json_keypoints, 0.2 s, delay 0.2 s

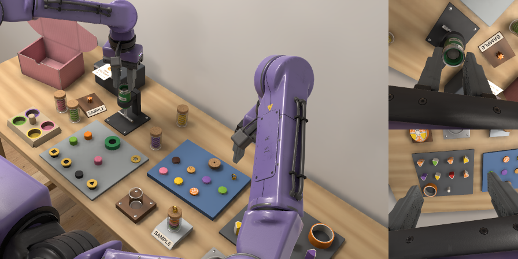R 440 -389 308, 0 0 -100, 0 100 0, 94. L 619 118 144, 0 -1 -100, -34 94 0, 32. Base. Camera -163 -599 983, 62 38 -69, 57 -82 7
{"right": {"points": [440.1, -388.6, 427.8, 440.1, -445.6, 307.7, 440.2, -331.6, 307.8]}, "left": {"points": [619.9, 118.9, 264.0, 610.5, 142.5, 143.9, 628.3, 93.9, 144.1]}, "base": [0.0, 0.0, 0.000]}

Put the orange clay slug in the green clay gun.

{"right": {"points": [440.0, -388.6, 427.8, 440.0, -445.6, 307.8, 440.1, -331.6, 307.8]}, "left": {"points": [606.6, 121.2, 266.4, 597.4, 145.2, 146.4, 615.2, 96.6, 146.4]}, "base": [-0.1, 0.0, 0.000]}
